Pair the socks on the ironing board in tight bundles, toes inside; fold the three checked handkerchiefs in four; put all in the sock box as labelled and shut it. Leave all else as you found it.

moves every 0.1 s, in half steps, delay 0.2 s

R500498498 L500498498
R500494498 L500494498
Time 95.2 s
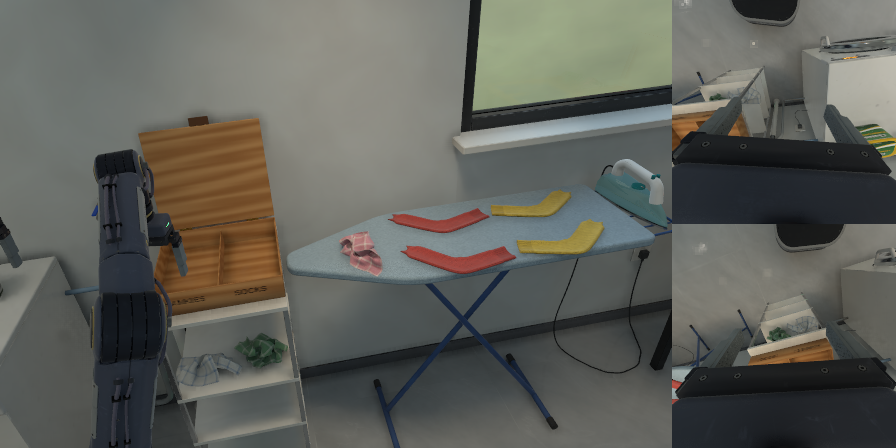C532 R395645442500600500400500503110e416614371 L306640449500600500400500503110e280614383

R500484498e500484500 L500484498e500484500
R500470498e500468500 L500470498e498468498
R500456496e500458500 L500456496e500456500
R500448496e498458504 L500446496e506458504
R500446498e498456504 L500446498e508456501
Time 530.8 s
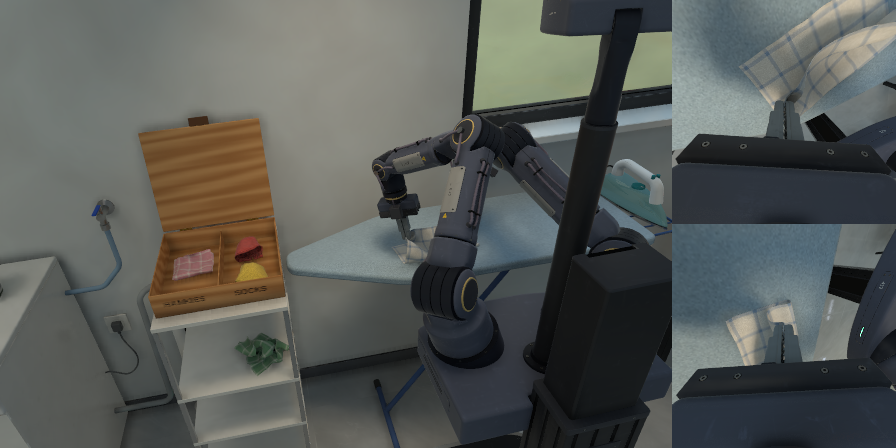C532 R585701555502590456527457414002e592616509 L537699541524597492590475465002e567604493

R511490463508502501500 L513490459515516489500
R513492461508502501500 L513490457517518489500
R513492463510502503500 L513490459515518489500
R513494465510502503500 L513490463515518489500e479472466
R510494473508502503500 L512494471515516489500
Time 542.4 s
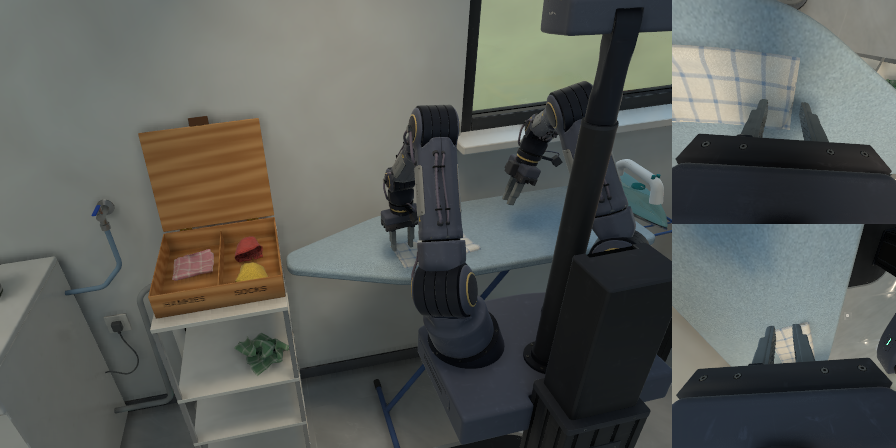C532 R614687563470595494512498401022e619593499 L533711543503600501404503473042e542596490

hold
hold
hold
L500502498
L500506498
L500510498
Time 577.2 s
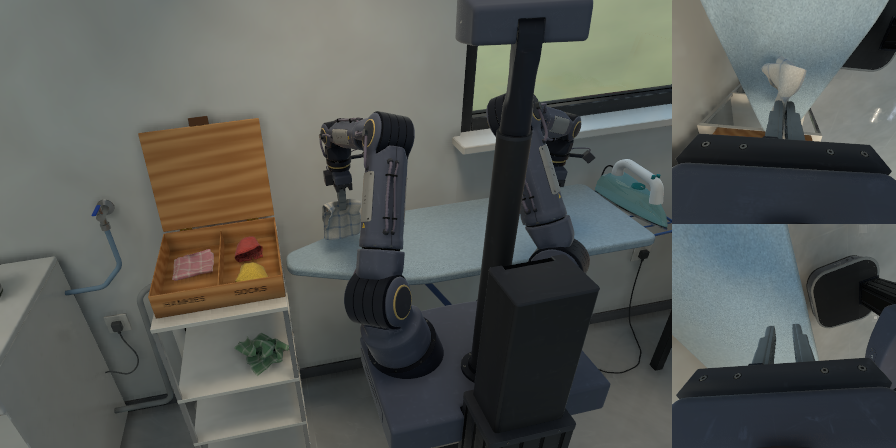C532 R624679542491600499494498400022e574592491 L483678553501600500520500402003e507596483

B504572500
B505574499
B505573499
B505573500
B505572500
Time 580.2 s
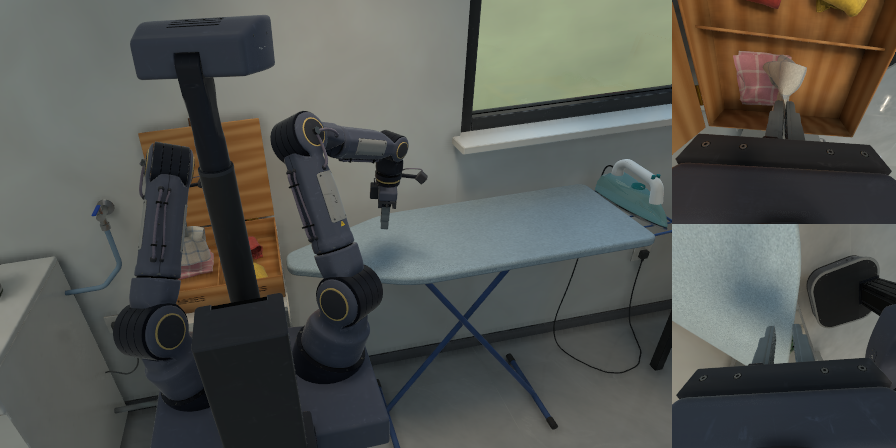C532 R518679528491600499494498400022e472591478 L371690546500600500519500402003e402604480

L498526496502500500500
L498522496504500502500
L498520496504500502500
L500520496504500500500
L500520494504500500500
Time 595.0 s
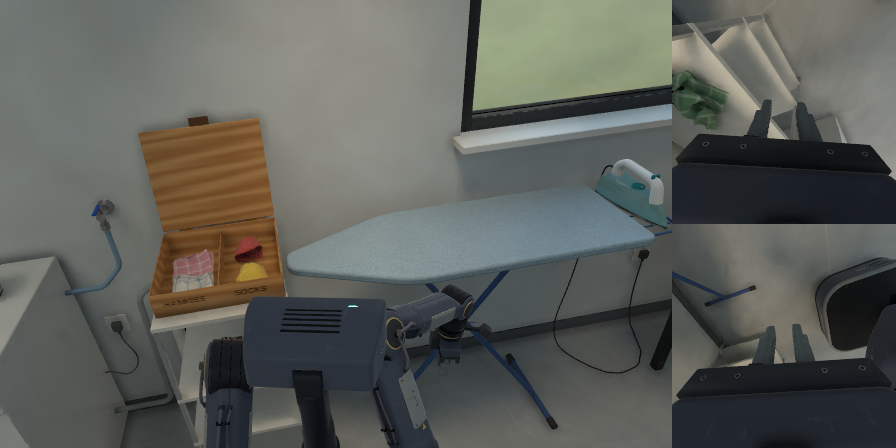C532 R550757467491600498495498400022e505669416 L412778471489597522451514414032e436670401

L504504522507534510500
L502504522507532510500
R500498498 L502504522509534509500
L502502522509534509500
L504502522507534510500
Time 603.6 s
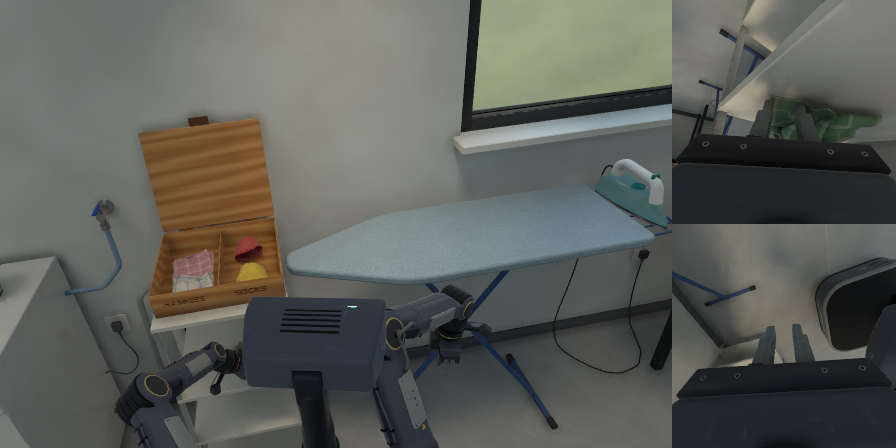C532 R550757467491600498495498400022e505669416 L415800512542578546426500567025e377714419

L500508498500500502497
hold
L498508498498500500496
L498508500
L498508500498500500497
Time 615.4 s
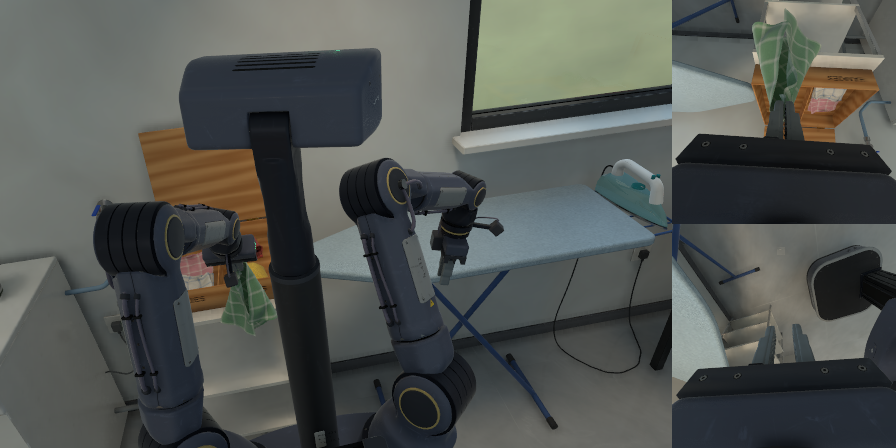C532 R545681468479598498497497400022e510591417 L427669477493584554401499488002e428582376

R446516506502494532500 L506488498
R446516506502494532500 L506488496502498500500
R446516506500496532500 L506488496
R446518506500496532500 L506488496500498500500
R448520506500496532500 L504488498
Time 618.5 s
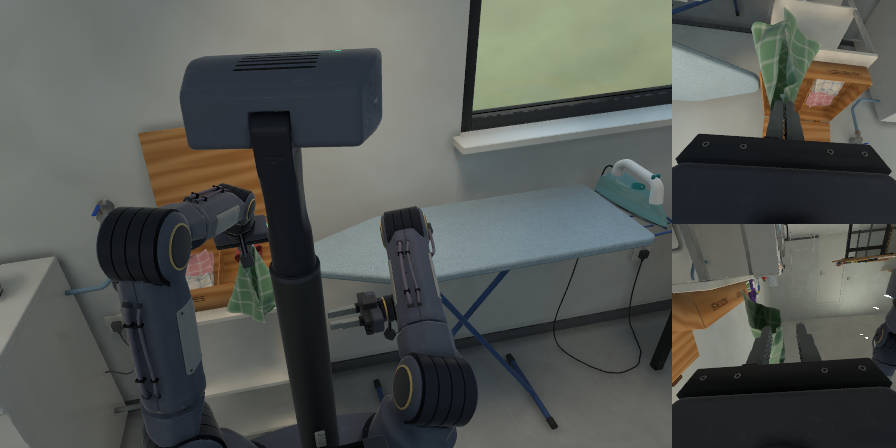C532 R478714474402504483517500401032e524639459 L434658476489584553402500480002e432581371

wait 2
R481494493500510500500
R463490489500522500500
R453488486500526500500
R453488484500526500500
R455488485500526500500
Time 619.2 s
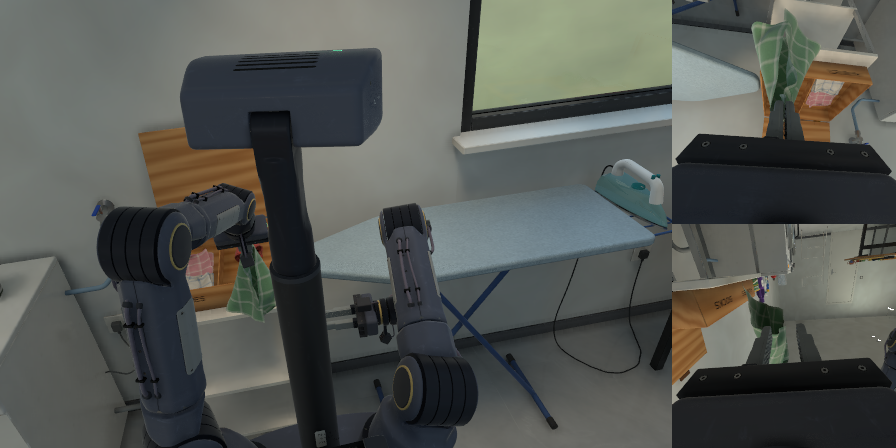C532 R472713473400503495505500400032e522635457 L434658476489584553402500480002e432581371

R455488485500526500500
R455488485500526500500e477484492
R453488484500526500500e475484492
R453488484500526500500e473488492
R455488485500524500500
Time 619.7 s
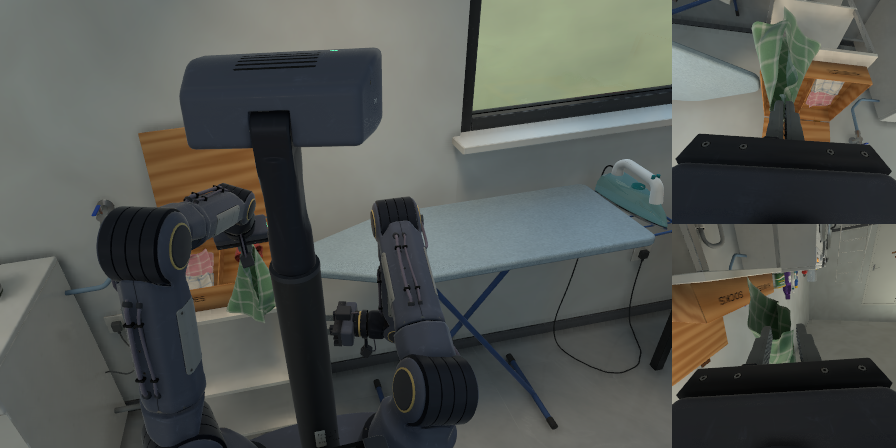C532 R459710469402503520480500402032e517630455 L434658476489584553402500480002e432581371

R455488483500524500500
R459488485500524500500
R473492490500516500500
hold
R500498498
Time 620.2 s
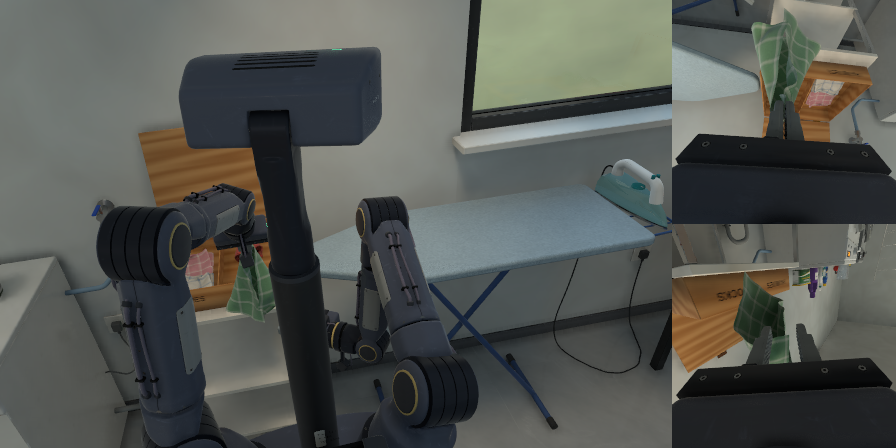C532 R449707466408503538462500408032e512628453 L434658476489584553402500480002e432581371

hold
hold
R490498503
R481498508
R475500508
R475500508
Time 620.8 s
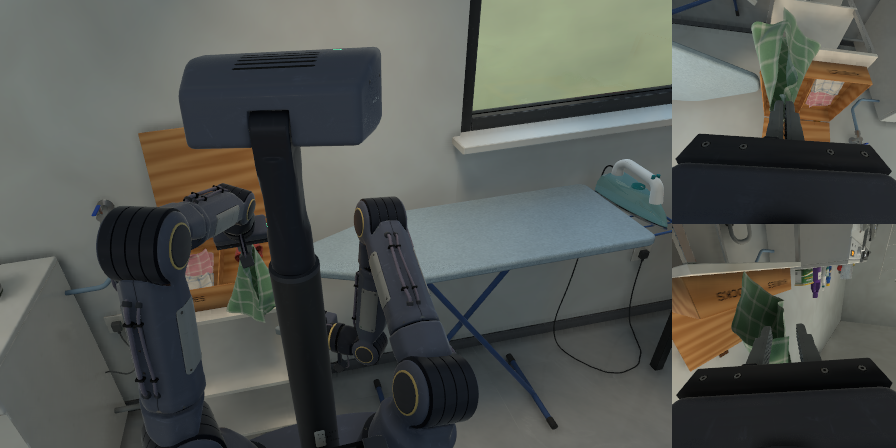C532 R447707467408503539461500408032e510628453 L434658476489584553402500480002e432581371

R475498508
R475498508
R475498508
R477500508
R477500508
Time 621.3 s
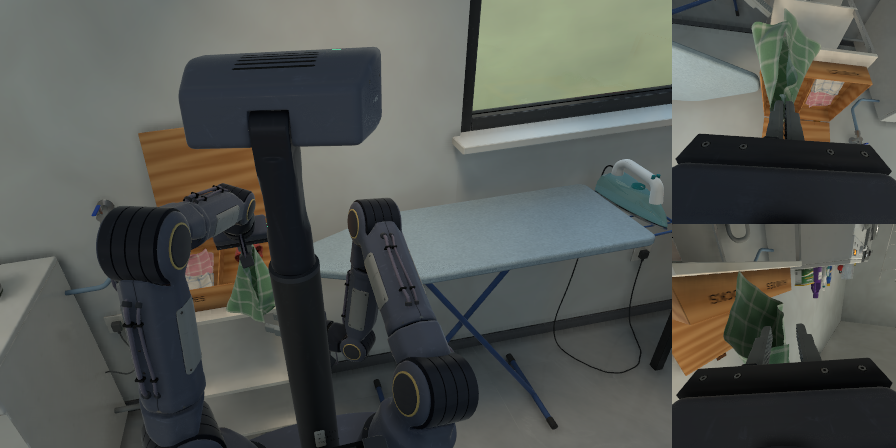C532 R440707470408503539461500408032e507628452 L434658476489584553402500480002e432581371

R477498508
R475498508
R477498508
R486498505
hold
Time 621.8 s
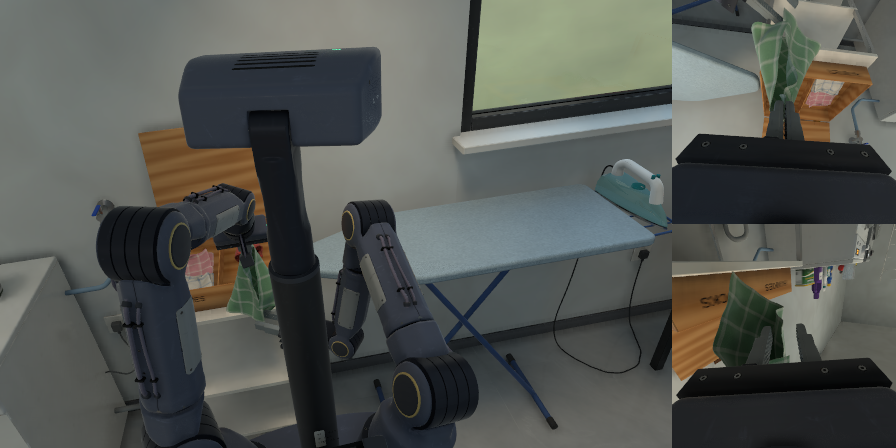C532 R434707472408503539461500408032e504629452 L434658476489584553402500480002e432581371

hold
hold
hold
R500498498502500500488
hold
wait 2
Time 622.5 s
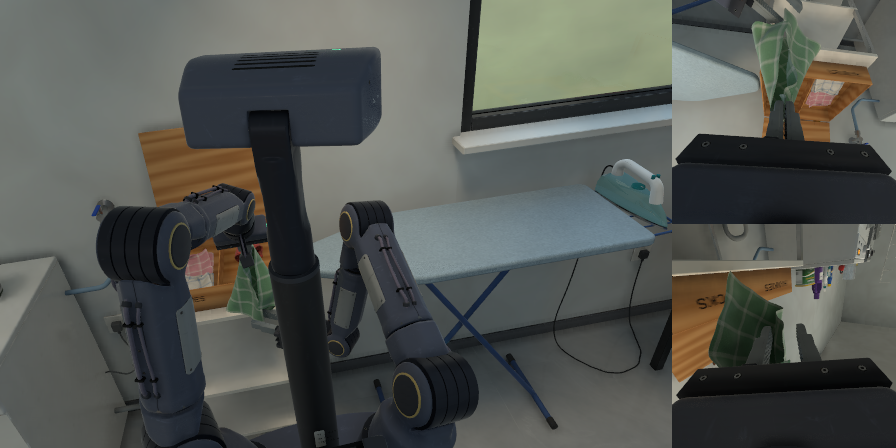C532 R433707473408503539461500408032e504629451 L434658476489584553402500480002e432581371

hold
hold
R500500498500500500493
hold
R502498498500500500487
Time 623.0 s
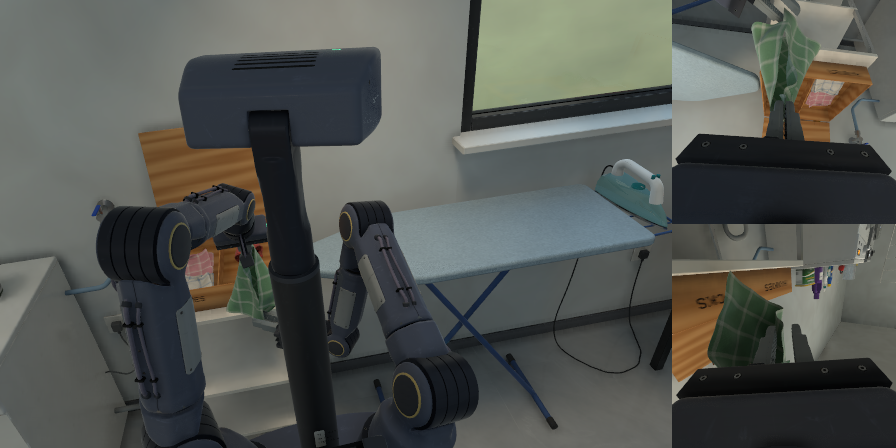C532 R433707473408503539461500408013e504629451 L434658476489584553402500480002e432581371

R502498498
hold
hold
hold
hold
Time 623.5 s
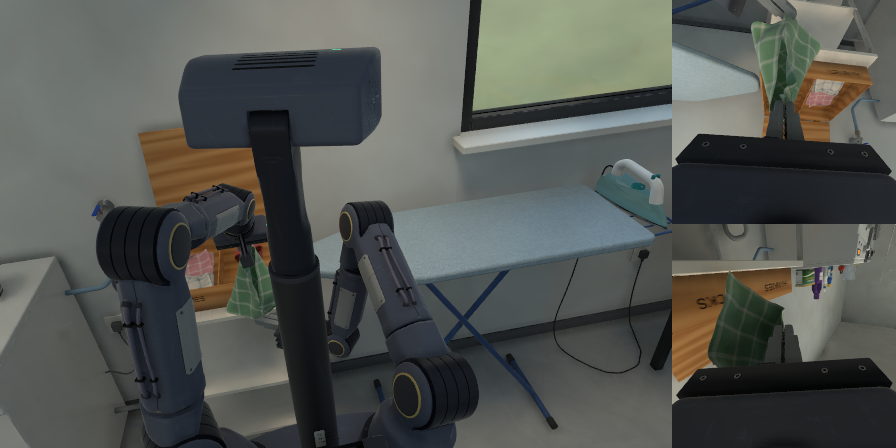C532 R433707473408503539461500408002e504629451 L434658476489584553402500480002e432581371

hold
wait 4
R506492471498498494500e493478487 L500496498498494496500
R510486445495496486500 L500494498495490490500
R511482437495496484500 L498494496493488489500
R510484447495496486500 L498496496493488489500
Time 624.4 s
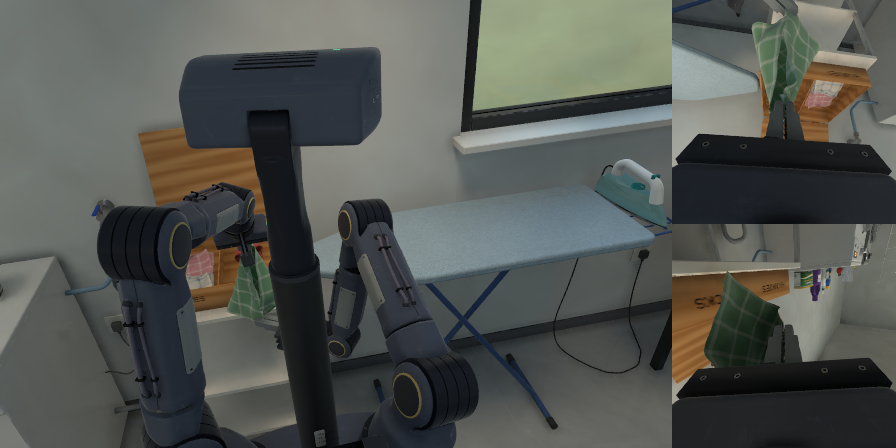C532 R434706467408508538462500407002e503624449 L434658476490585551403502476002e432581372

R507484461493496487500 L496496498493488489500
R504484474493494485500 L498494498493488489500
R509484487495490482500 L498494498491486487500
R518486499495486482500 L498494498491484485500
R531486506495484482500 L496494500491482483500
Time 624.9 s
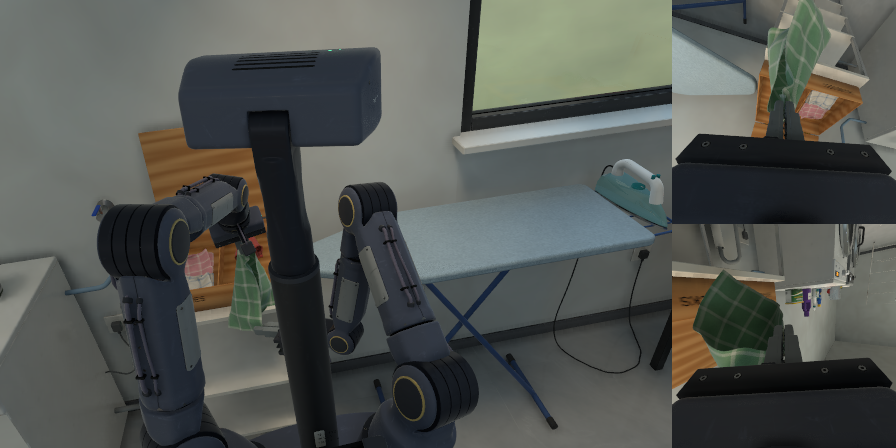C532 R436702458408523532467500406002e506612441 L433657476494590544407511465002e431582375

R539486507497484482500 L496494498489482483500
R547484510497482482500 L496492498489482483500
R549484510497482482500 L496492498491484483500
R549484510494484480500 L496492498491484483500
R543484509494484480500 L496494496489482483500
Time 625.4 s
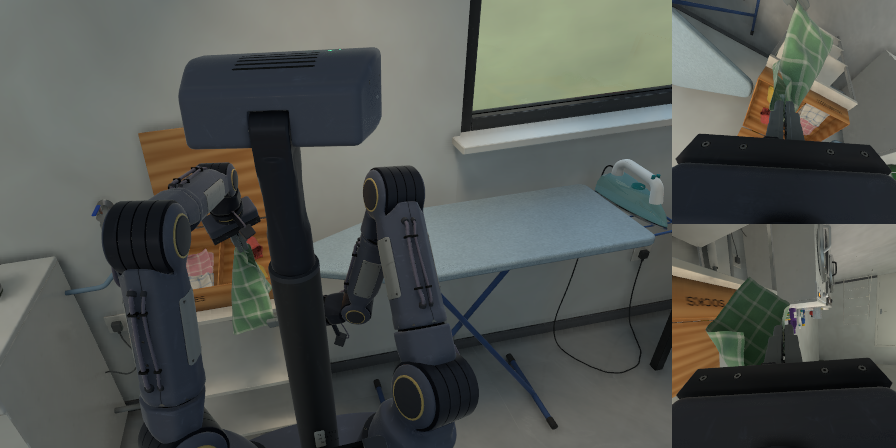C532 R446698461410539517482501402002e519601434 L432655476502594535417521449002e430582379

R539482511499486482500e518476471 L496494498489482485500
R535480511501486482500 L496494498489482485500
R529478514501486482500 L496494498489482483500
R527478516499488484500 L496492498489482483500
R525476518499488484500 L496494498491482483500
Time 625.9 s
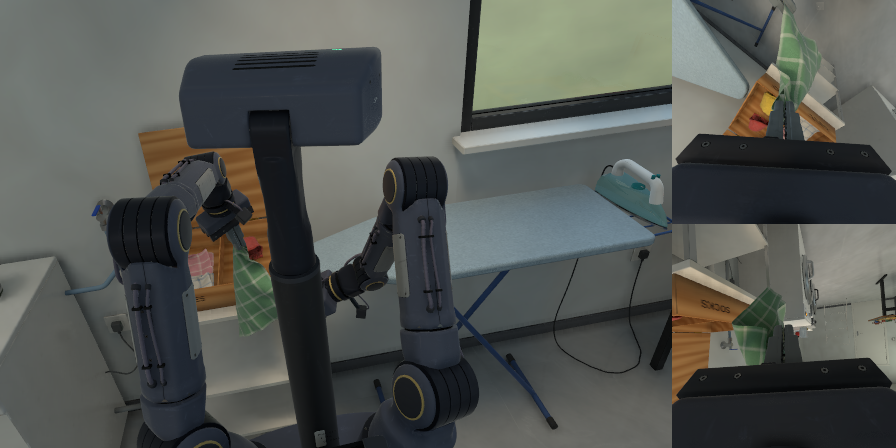C532 R456694464416554505494501400002e524594426 L431654476511596526430526434002e429584383

R526476520501488482500 L496494498491482483500
R524474520501488482500 L496492496489482483500
R521474518499490484500 L496494496489482483500
R521472518499488482500 L496494498489482483500
R520472519501488482500 L496494498491484485500
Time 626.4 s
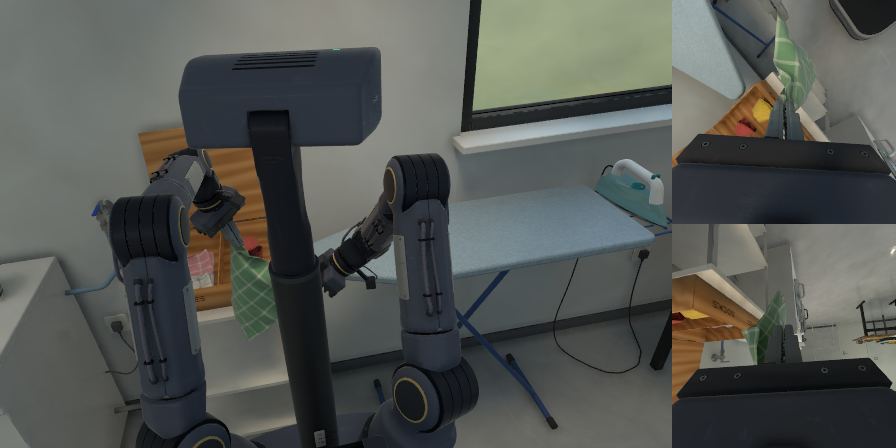C532 R463688470424565498504501400002e524592421 L430652476521596520444528422002e427585387

R518470519503490484500 L496492498491484485500
R517470515503494484500 L496494498489482483500
R517468515503494484500 L496494498489482483500
R517466517503494484500 L494494498489482483500
R515464517503494484500 L496492498489482483500
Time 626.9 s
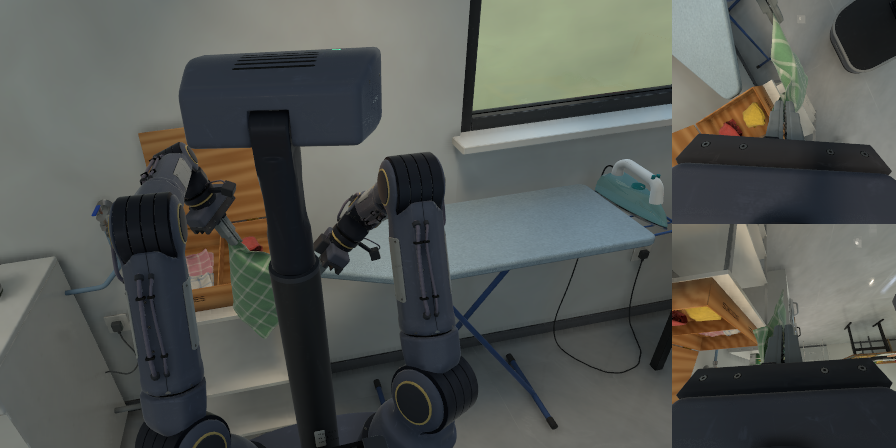C532 R468680475437578493512500401002e521589417 L429651476534593514464527411002e425587392

R513462515503494484500 L496492496489482483500
R513462513503494484500 L496494496491482485500
R511462513503494484500 L496494498491482485500
R511462513503494482500 L498494498489482483500
R507464513501494482500e472504498 L498494498489484483500
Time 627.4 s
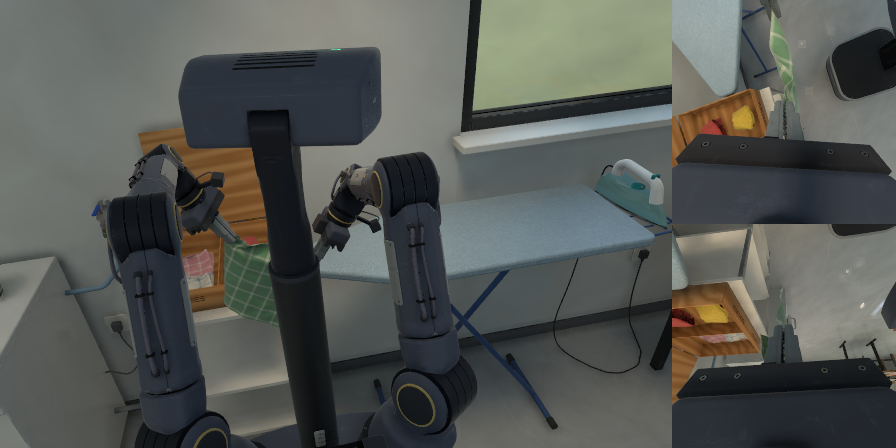C532 R472670480450586492517501402002e518588414 L427649476546588512483522404002e422588394

R507462511503496482500e461504495 L496494498491484483500
R505462510505498484500e457504491 L496494498491482483500
R503462508505500482500e455506491 L496492496489482483500
R503460510503500482500e454510496 L496492496489482485500
R503460510503500482500e452512498 L496494498489482485500
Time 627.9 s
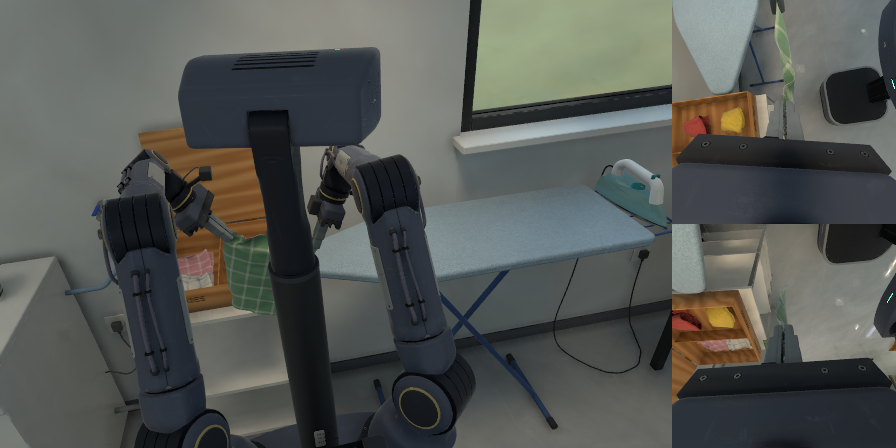C532 R474660483466594493520500402002e508589412 L426648476558581512502513401002e419590396

R503460510505500482500e454514498 L498494498489482483500
R501460508505500482500e454516500 L498494498489482483500
R500462506503500484500e458518503 L498494498491484485500
R500476502501500490500e472512504 L498496498495490490500
R500492500502498496500 L500498498498496496500
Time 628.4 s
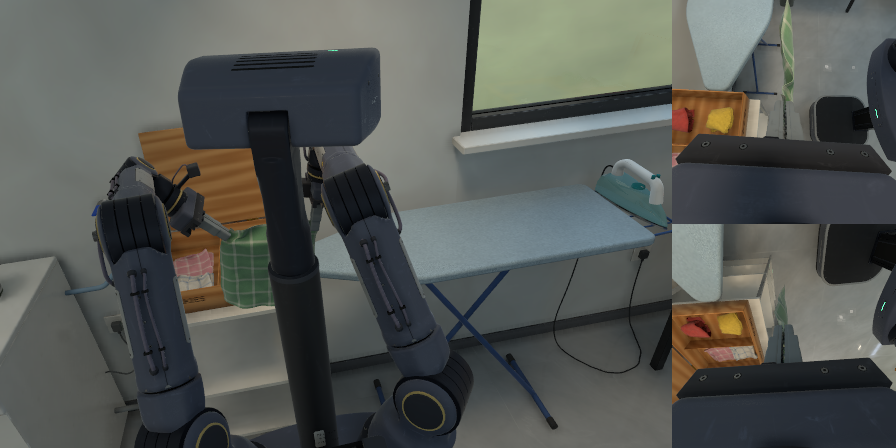C532 R474649486481598496520500402002e497592411 L425647476567573514519502402002e416590397

hold
hold
L502498498
hold
R504498498
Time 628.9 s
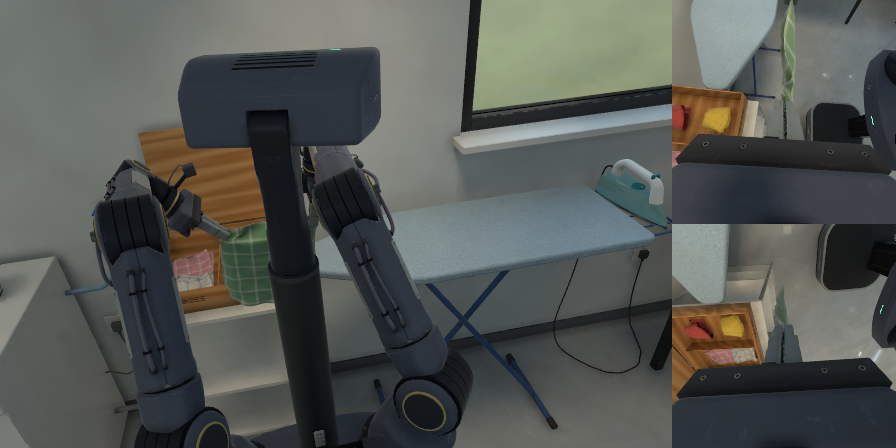C532 R474649487483599497520500402002e495593411 L425647476568572514520500402002e416590397

hold
L504498498
R502500498
L502498498
hold
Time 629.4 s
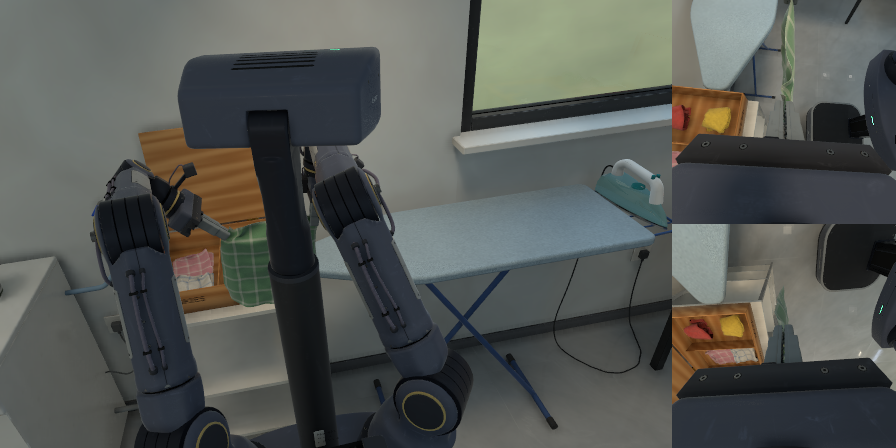C532 R474649487483599497520500402002e496593411 L425647476568572514520500402002e416590397

hold
hold
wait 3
B501497500
B504491500
B508484500
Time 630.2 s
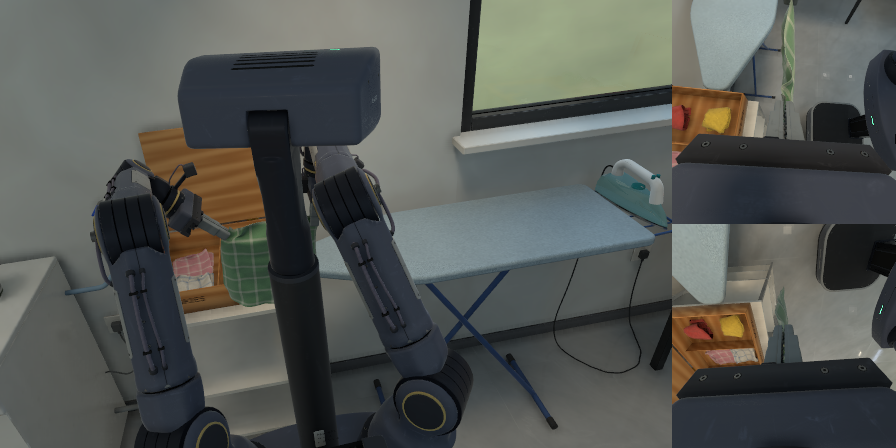C532 R474649487483599497520500402002e496593411 L425647476568572514520500402002e416590397

B512477500
B515470500
L504498498 B517464500
B520458499
B522453499
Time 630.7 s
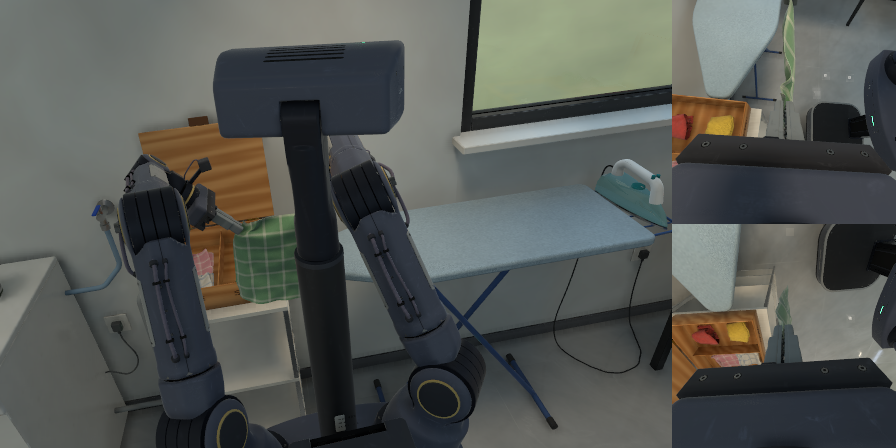C532 R482649493483599497520500402002e504593418 L433647483568572514520500402002e424590404

B525447500
B527444500
B529440499
B530437499
B531437499
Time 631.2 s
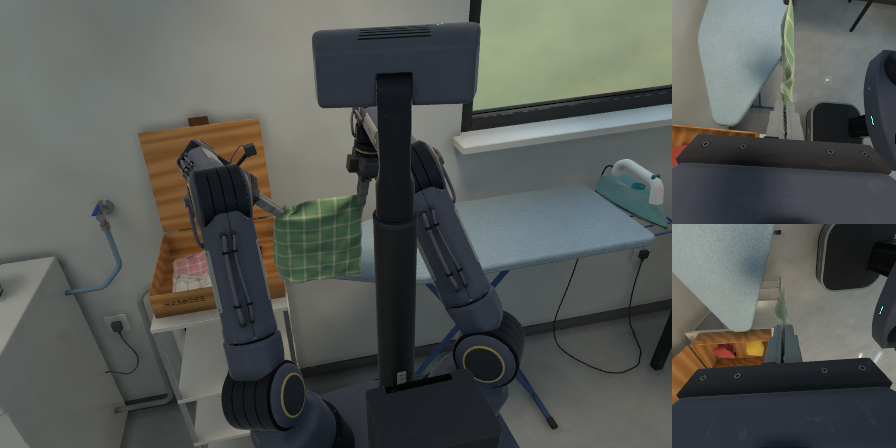C532 R508649512483599497520500402002e533593439 L459646502568572514520500402002e453590425

B532434499
B532434499
B532434500
B531435500
B530437500
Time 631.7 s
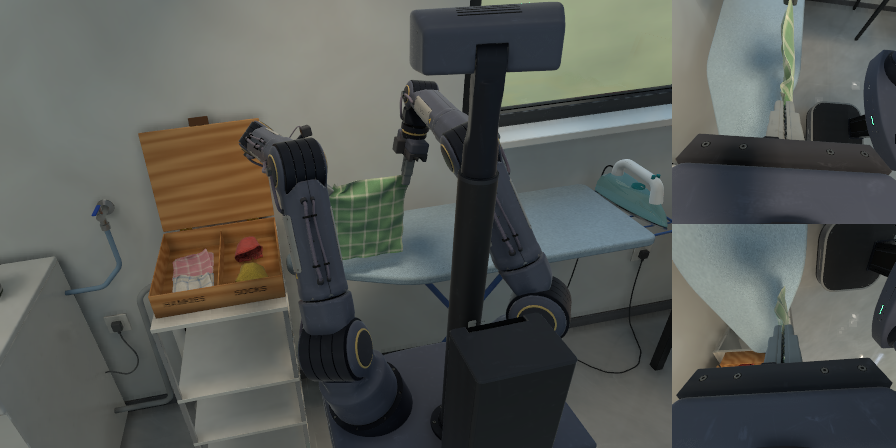C532 R536649533483599497520500402002e557593457 L487647523568572514520500402002e477590444

B528441499
B527444499
B525447499
B524452500
B520459500
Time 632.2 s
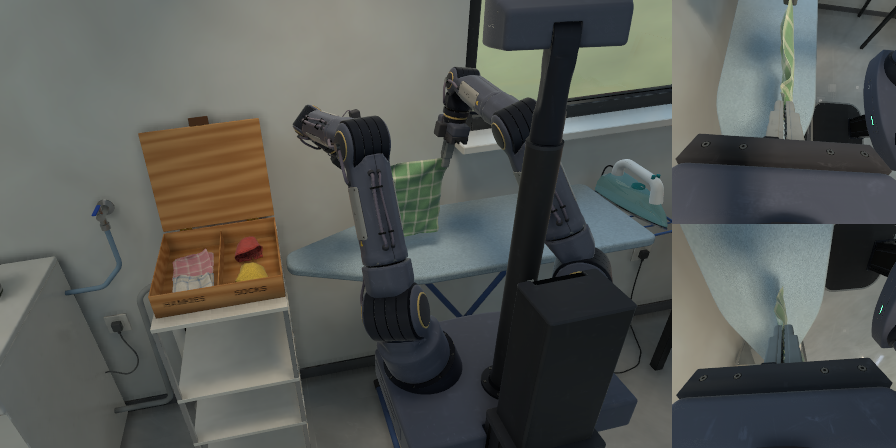C532 R565649555483599497520500402002e586593479 L516646545568572514520500402002e506590465

B518464500
B515469500
B511477499
B508482499
B504491500
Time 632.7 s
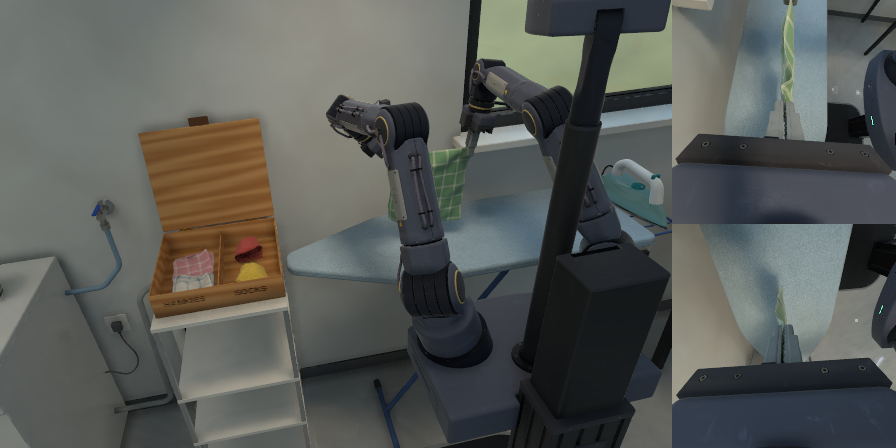C532 R585649570483599497520500402002e605593494 L536646560568572514520500402002e525590480

hold
hold
hold
hold
hold
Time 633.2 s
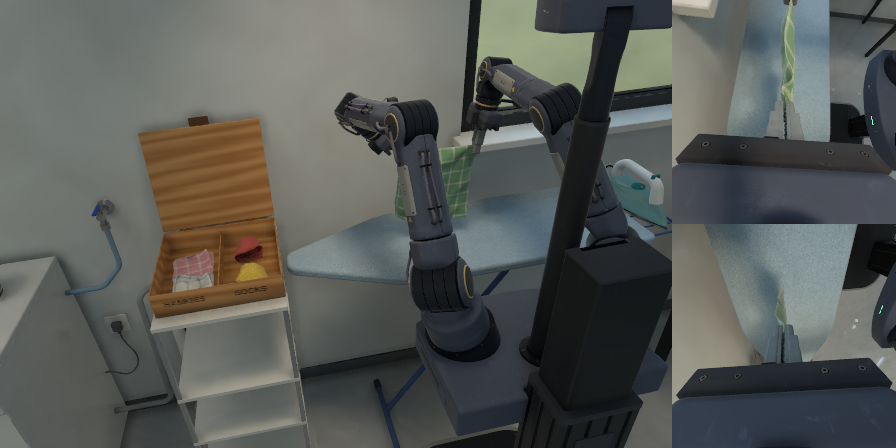C532 R588649572483599497520500402002e609593497 L540646563568572514520500402002e530590483

hold
hold
hold
hold
hold
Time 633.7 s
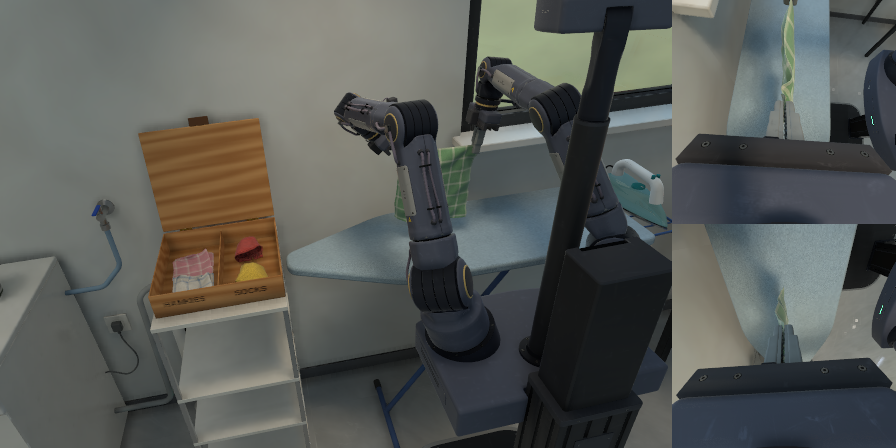C532 R588649573483599497519500402002e610593497 L540646563568572514520500402002e530590483

hold
hold
hold
R500504502 L498502500500500498500
R496508506500500498500e483512509 L492506505502500496500
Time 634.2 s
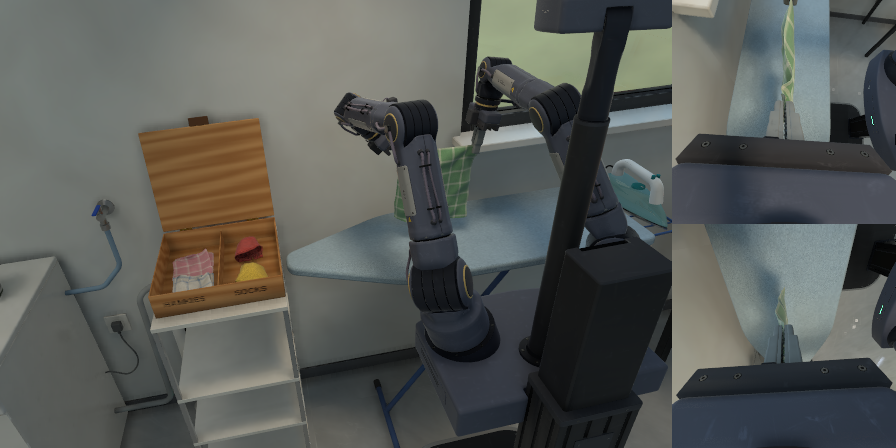C532 R588649573483599497519500402002e609593497 L540646563568572514520500402002e530590483

R495510508502498496500e475516510 L490508507502498494500
R492508507502498496500e475516508 L490508507502498494500
R494508504502500496500 L492506505502498494500
R496508506 L492506505
R497510508500498496500 L492506505500500496500
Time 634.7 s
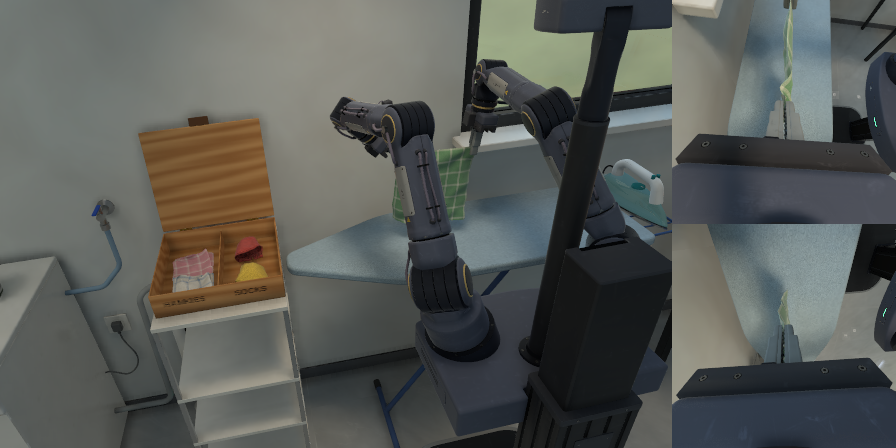C532 R587651575486599497520500402002e605596498 L538648564571569515520500402002e528592486

R497508508 L490506507500500494500
R494508506502498496500 L490508507502500494500
R496508506 L492506505502498494500
L496502500
R502502500
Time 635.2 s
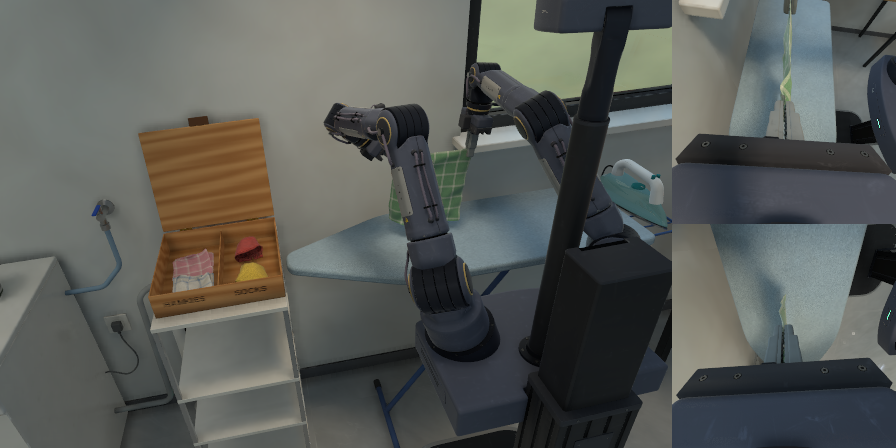C532 R585654577489599498521500402002e602598501 L535651567574565516520500402002e526594489

hold
hold
hold
R502498498
hold
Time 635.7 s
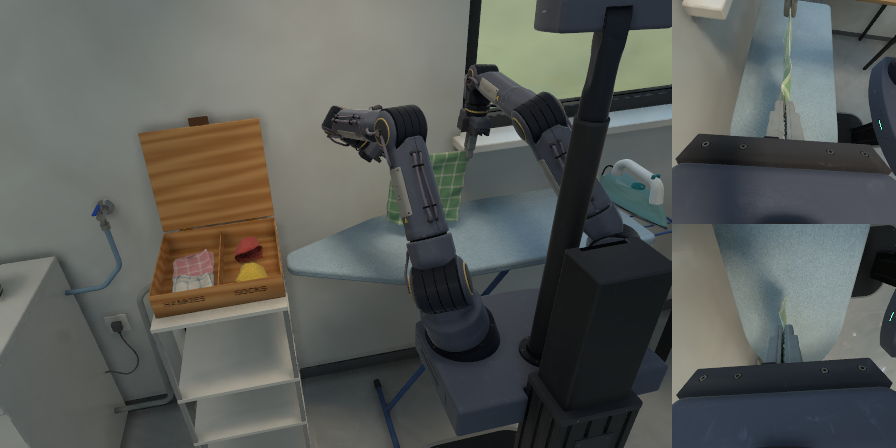C532 R585654578489599498521500402002e602598501 L534651567575564516521500402002e525594489

hold
hold
hold
hold
hold
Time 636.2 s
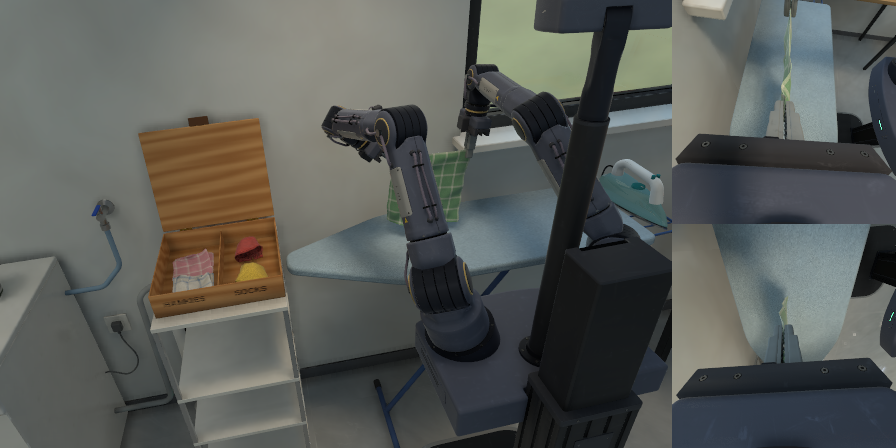C532 R585654578489599498521500402002e602598501 L534651567575564516521500402002e525594489

hold
hold
hold
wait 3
R504508494 L504508494
R505516488500500498500 L505518488
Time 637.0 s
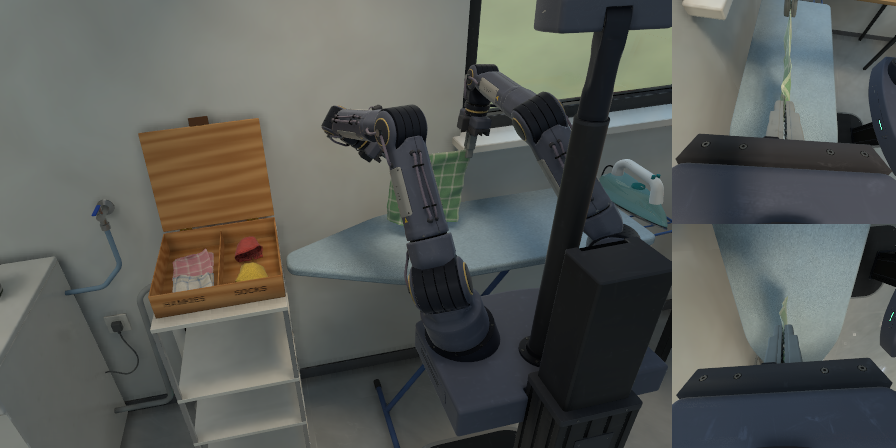C532 R585654578489599498521500402002e602598501 L534651567575564516521500402002e525594489

R505520484 L505522484502502500500
R505522482e485502485 L505522484
R505522482e479506484 L505522482500500502500
R504524480e481504483 L506524479
R506524475 L506524475
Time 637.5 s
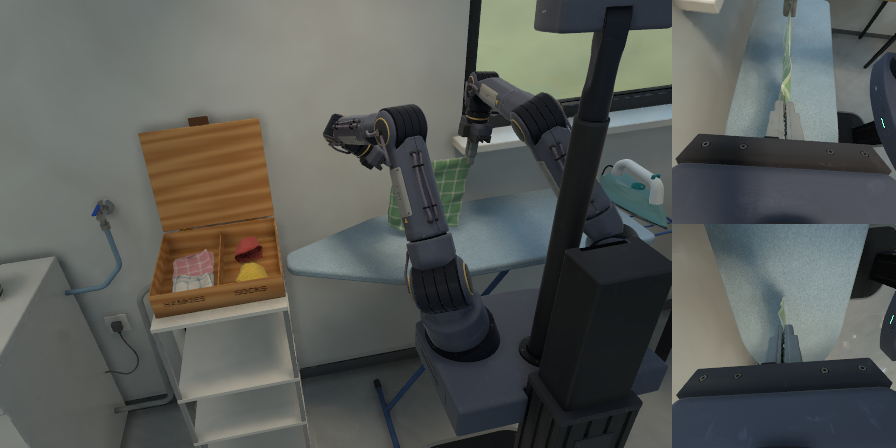C532 R586659575490599498521500402002e601598498 L535656564575564516520501402002e525594488

R506524473 L506526473
R508524473 L506526473
R508526471 L508524471
R508526469 L508524471
R508526469 L508526469
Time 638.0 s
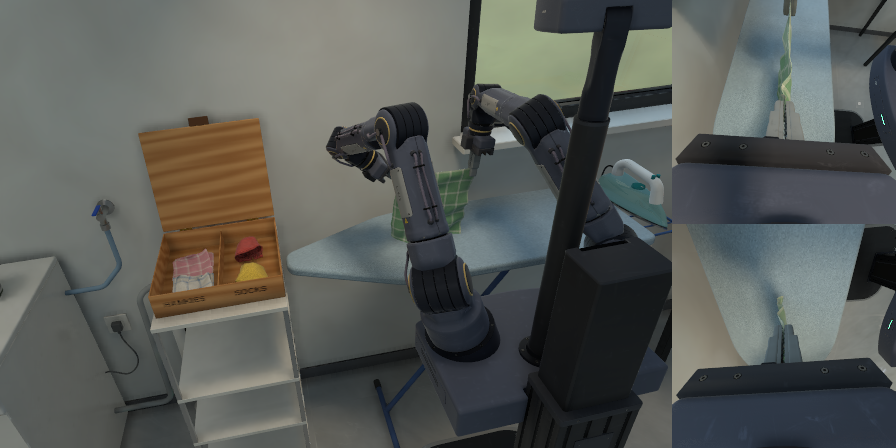C532 R587666569490599498521500402002e598597493 L536663558575565516521501402002e525592485

R508524471 L506526469
R508524469 L508526469
R508524469 L508524469
R508524471 L508524471
R508526471 L506524471
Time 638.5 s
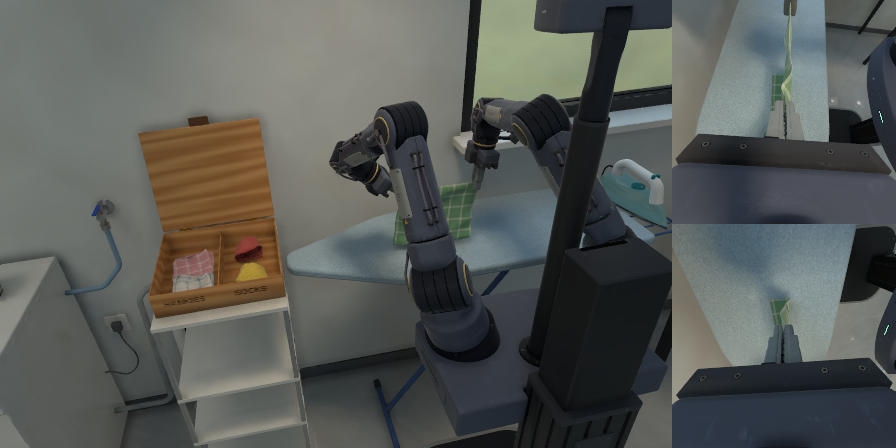C532 R589674560490599498521500402002e597595486 L538671549575565516521501402002e524590481

R508526473 L506524473
R506524473 L506524473
R508524473 L506526473e504502504
R508524473 L506524473
R508524473 L508524473
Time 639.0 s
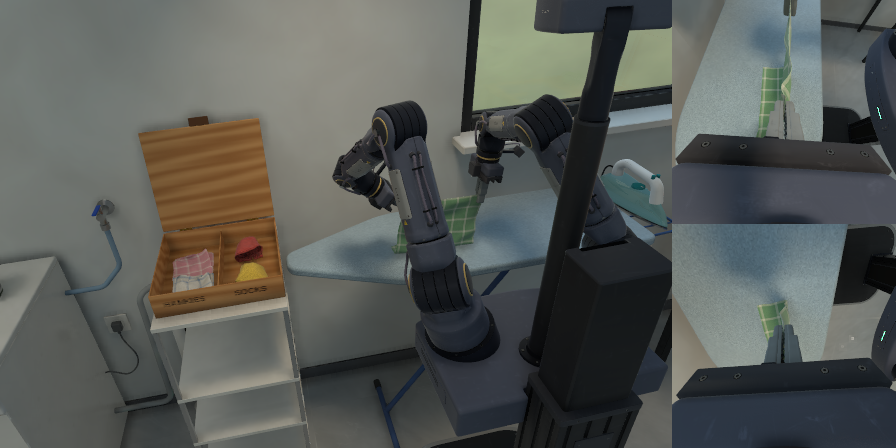C532 R590681553490599498521500402002e597594482 L539678542575564516521501402002e524590480

R508524471 L508524473
R506524471 L508524473
R506524473 L506524473
R506526473 L506526471
R508524473 L506524473
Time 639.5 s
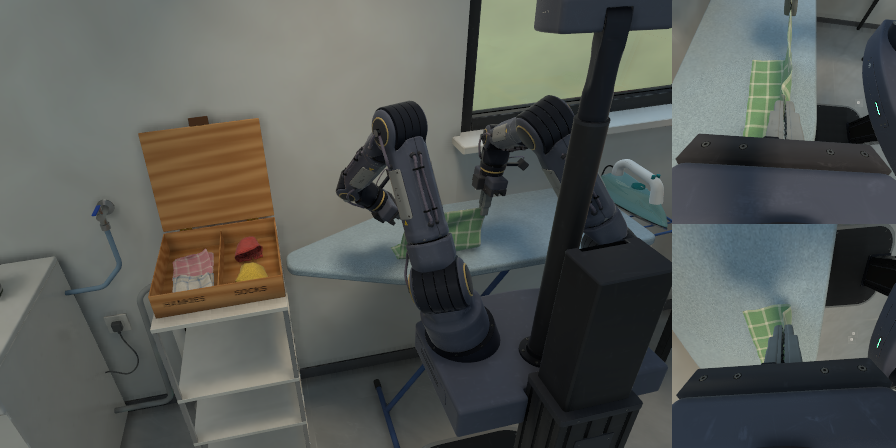C532 R592688546490599498521500402002e597593478 L541685536575565516521501402002e523590480

R508524473 L506524473
R508524473 L508524473
R506522475 L506522475
R505514486 L505514484
R504504494
